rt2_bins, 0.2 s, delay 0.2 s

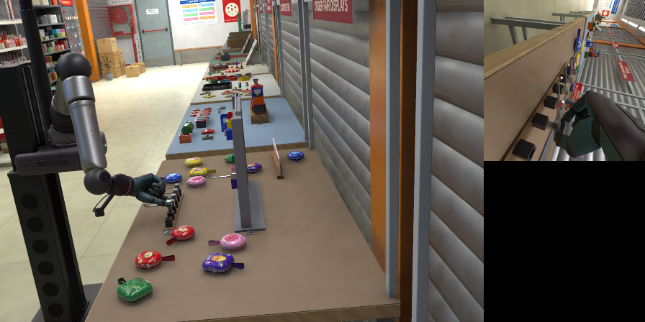R 439 -317 66, 84 0 -54, 0 100 0, 4, tips 16 32 124, 16 58 126, 7 44 71, -10 40 64, -21 39 57. Base. Camera 702 -1714 617, -1 95 -30, 100 -1 -9

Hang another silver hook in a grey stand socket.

0 163 141 143 128 131 128 255 128 128 128 128 128 128 128 128 127 128 128 127 128 128 127 128 128 128
